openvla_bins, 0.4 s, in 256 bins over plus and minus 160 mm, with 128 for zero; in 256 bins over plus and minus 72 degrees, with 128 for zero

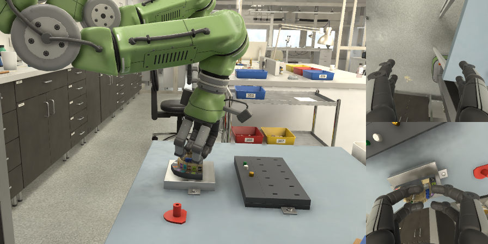R 19 74 722, -24 92 31, -36 21 -91, 14, tips 18 -15 131, 18 15 131, -18 14 131, -18 -15 130. L 46 -120 1099, -2 97 24, 9 24 -97, 126, tips 18 74 147, 18 -74 147, -18 -74 147, -18 74 147. Base. Camera 298, 2 -97 -24

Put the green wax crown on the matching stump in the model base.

148 111 135 128 115 122 30 128 128 128 128 128 127 128 128 128 128 128 128 128 128 128 128 128 128 255 128 128 128 128 128 128 128 128 128 128 128 128 128 128 128
